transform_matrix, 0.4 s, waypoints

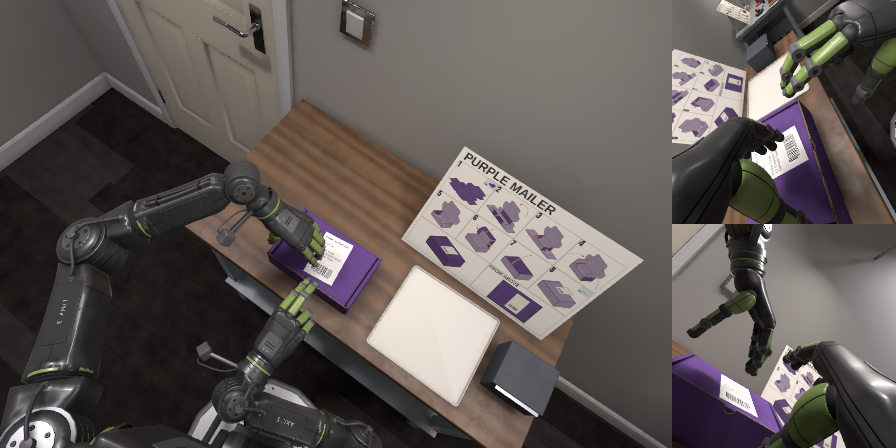R 393 -7 982, 79 -22 -58, 56 -14 82, 96, tips 15 -12 123, 24 106 124, 7 106 126, -10 40 66, -21 40 59. L 498 53 984, 1 0 -100, 7 100 0, 94, tips 15 8 124, 21 -104 125, 4 -100 127, -13 -101 123, -28 -98 106. Base. Camera 219 -92 1810, 41 9 -91, 35 -93 7
right matrix: 0.265 0.560 0.785 0.393 0.964 -0.144 -0.222 -0.007 -0.011 0.816 -0.578 0.982; gripper: 0.096; thumb: 0.015 -0.012 0.123; index: 0.024 0.106 0.124; middle: 0.007 0.106 0.126; ring: -0.010 0.040 0.066; little: -0.021 0.040 0.059
left matrix: -0.997 0.073 0.005 0.498 0.073 0.997 0.000 0.053 -0.005 0.000 -1.000 0.984; gripper: 0.094; thumb: 0.015 0.008 0.124; index: 0.021 -0.104 0.125; middle: 0.004 -0.100 0.127; ring: -0.013 -0.101 0.123; little: -0.028 -0.098 0.106
base: 0.000 0.000 0.000

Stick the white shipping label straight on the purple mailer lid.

right matrix: 0.265 0.560 0.785 0.394 0.964 -0.144 -0.223 -0.007 -0.012 0.816 -0.578 0.982; middle: 0.007 0.107 0.126; ring: -0.010 0.040 0.065; little: -0.021 0.040 0.058
left matrix: -0.997 0.074 0.001 0.510 0.074 0.997 0.000 0.157 -0.001 0.000 -1.000 1.001; gripper: 0.096; thumb: 0.015 0.013 0.123; index: 0.021 -0.106 0.124; middle: 0.004 -0.106 0.126; ring: -0.013 -0.107 0.122; little: -0.028 -0.104 0.102
